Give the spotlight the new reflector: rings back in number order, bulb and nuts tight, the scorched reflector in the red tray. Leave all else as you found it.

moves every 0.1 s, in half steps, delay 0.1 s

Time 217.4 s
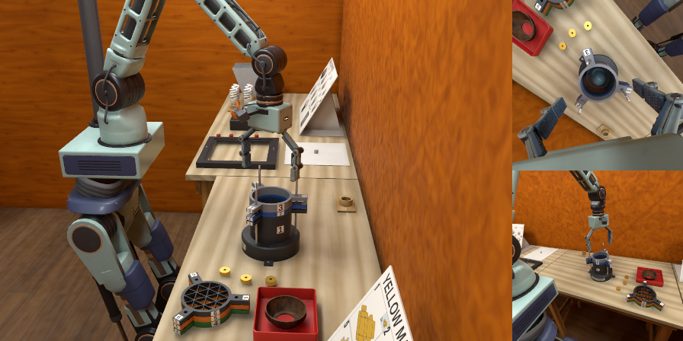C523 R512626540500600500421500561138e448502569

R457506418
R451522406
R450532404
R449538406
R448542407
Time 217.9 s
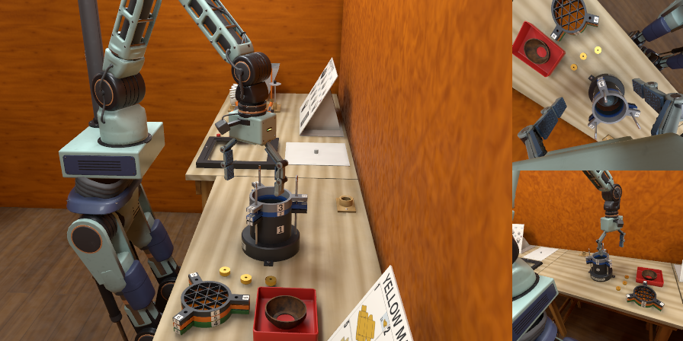C523 R500628519500600501421499561138e447503562

R451546411
R453548412e502528439
R453554412e500534434
R456556415
R458562421
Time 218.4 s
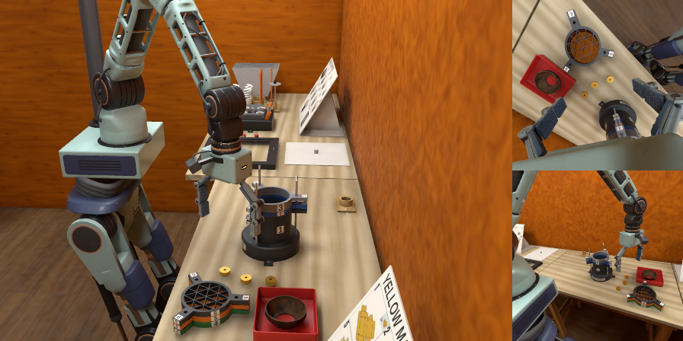C523 R487641495499600501421499561138e448511545

R459568421
R466572436498502499500
R473570450
R485554471
R493538486
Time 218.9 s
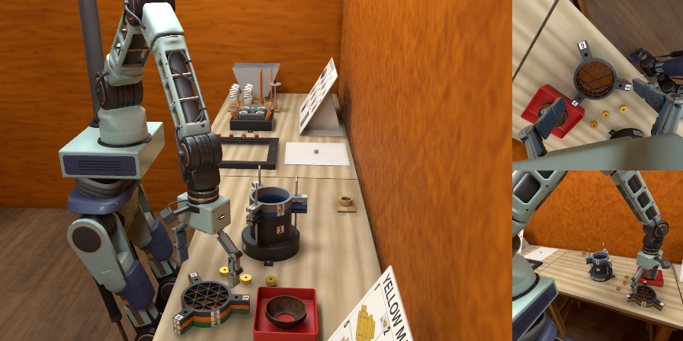C523 R476659476499600501421499561138e449525528

R499518497
hold
hold
hold
hold
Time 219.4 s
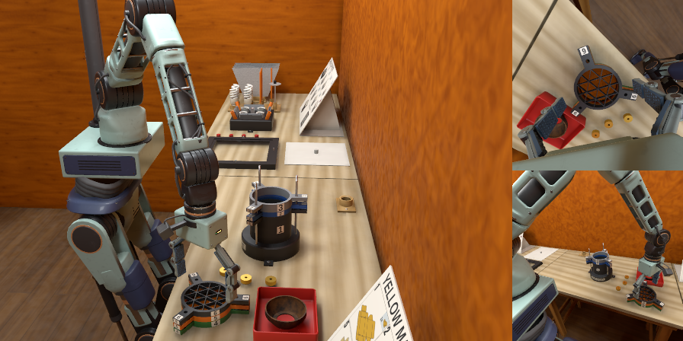C523 R476664474500600500421500561138e449528526

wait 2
R500510500
R499522502
R499536502
R500540500
R500536500
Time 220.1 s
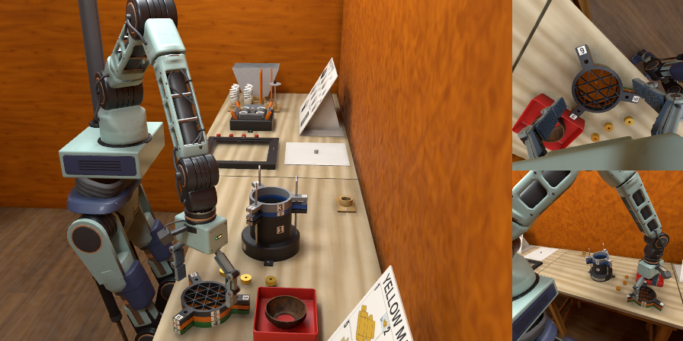C523 R475669475499600500421499561138e450530524

R500526500
R500520500
R500516500
R500508500
R500504500
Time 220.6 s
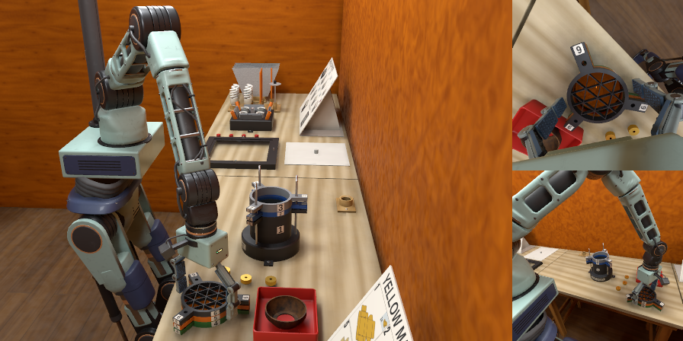C523 R475676475499600500421499561138e452535522

hold
R500500500500500500460
R500500500500500500460
R500500500500500500460
R500500500500500500460
R500500500500500500460
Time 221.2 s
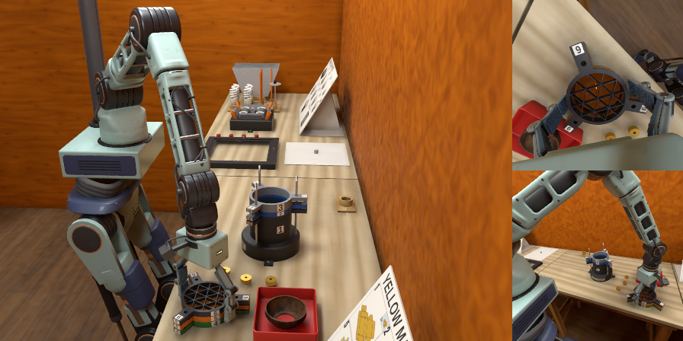C523 R475676475499600500421499561119e452536521

R500500500500500500460
R500500500500500500490
R500500500500502500490
R500500500500500500490
hold
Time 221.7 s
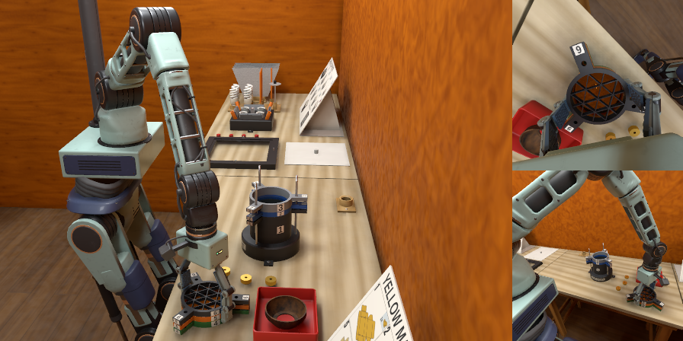C523 R475676474500600500421500562107e452536521

hold
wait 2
R500486500
R500470500e489480508
R501448503e485466517
R500434504e486458526
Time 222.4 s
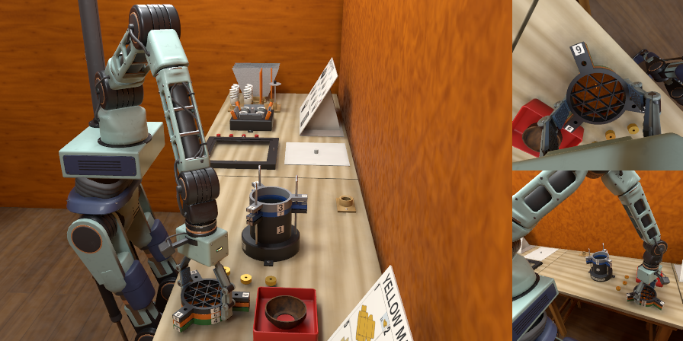C523 R476673474500600500421500561107e451533522

R504428506e486454531
R507426510e487454533
R508428515e488458536
R509430518e489460537
R511430523e489460539
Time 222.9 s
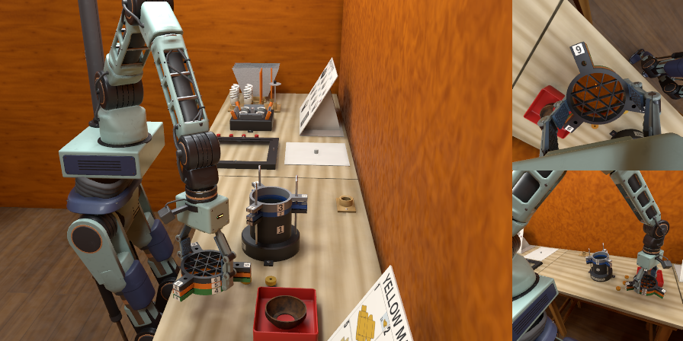C523 R477655477500600500421500561107e447522531

R514434526e490462540
R518436533e489466541
R521438536e489468541
R521444541
R524448544
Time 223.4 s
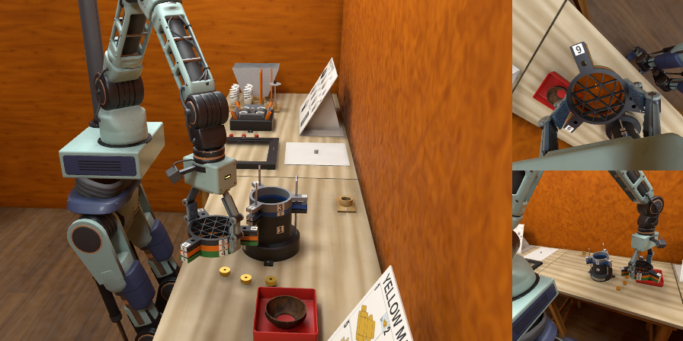C523 R481637485500600500421500562107e444511542

R526454548
R528458553
R529462556
R531466556
R531470556
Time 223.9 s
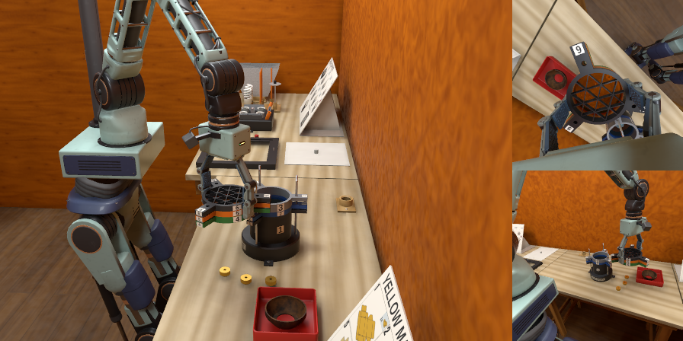C523 R488625498500600500421500561107e442504554

R531474561
R532480564
R535484563
R535486563
R533490562
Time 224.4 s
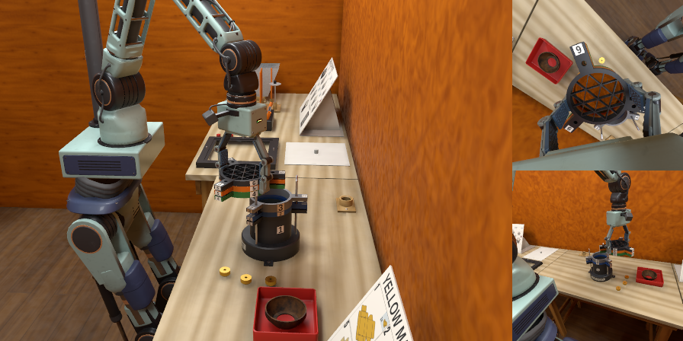C523 R497619514500600500421500562107e442501563

R533494562
R534498564
R534502564
R534506564
R532512559
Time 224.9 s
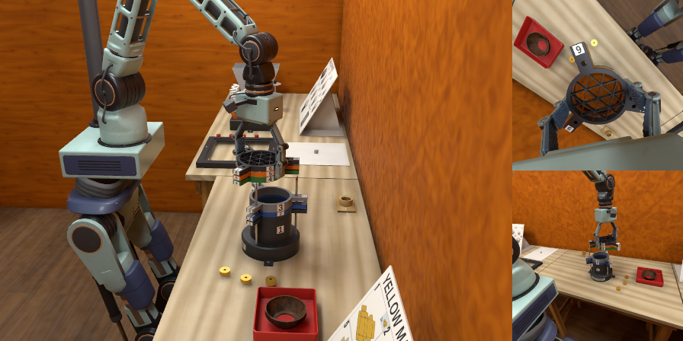C523 R507618531500600500421500562107e443500569

R527516550
R517518530
R506518511
R501512503
hold
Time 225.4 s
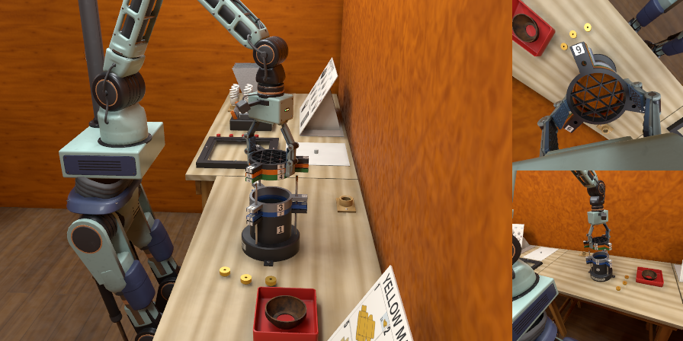C523 R512622542500600500421500562107e447501571

hold
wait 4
R500502500
R500506500
R498508499
R498508499
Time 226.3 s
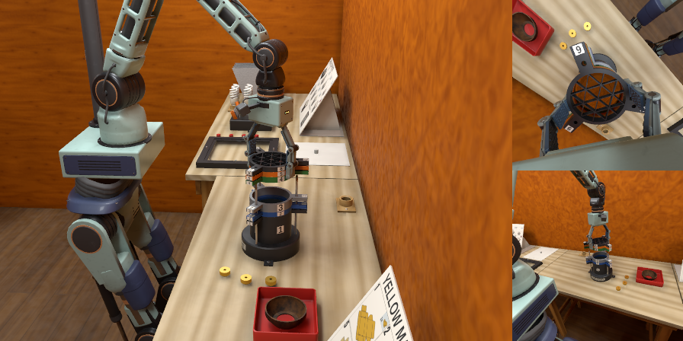C523 R513624542500600500421500561107e448502570

R500510500
R500510500e504502491
R500510500e502502492
R500508500
R499510502
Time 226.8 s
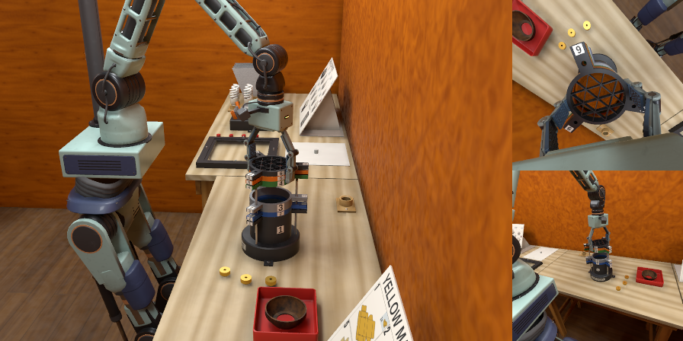C523 R512626542500600500421500561107e449502569

R500510500
R500508500
R500506500
R500504500
R500502500
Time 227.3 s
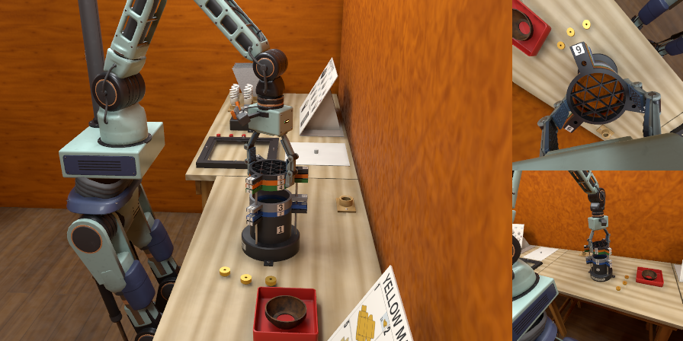C523 R512629542500600500421500561107e450503568

R500504500
R500506500
R500510500
R500510500
R500508500
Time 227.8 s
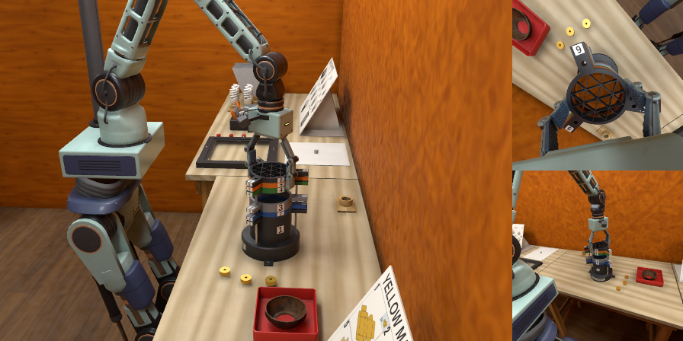C523 R513631542500600500421500561107e451504568

R500506500
R500504500
R500502500
R500504500
R500508500
